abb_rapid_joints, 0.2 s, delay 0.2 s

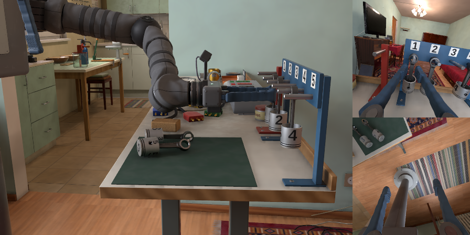R joints 109 37 -84 118 -110 121 -149, 400 -115 1125, 0 0 -100, 19 -98 0, 124. L joints 80 31 -109 80 18 -94 -36, 797 294 1001, 90 44 -1, 44 -90 0, 21. Camera 1047 -579 1165, -49 84 -24, 86 50 -2
T_ROB_R: MoveAbsJ [108.7,37.3,-84.1,118.4,-109.8,120.7,-148.6], vmax, fine, tool0;
T_ROB_R: g_MoveTo 124.0;
T_ROB_L: MoveAbsJ [79.7,30.6,-108.9,79.8,18.4,-94.3,-36.4], vmax, fine, tool0;
T_ROB_L: g_MoveTo 21.1;

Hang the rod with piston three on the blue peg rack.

T_ROB_L: MoveAbsJ [79.9,31.6,-100.4,92.0,39.5,-108.4,-41.2], vmax, fine, tool0;
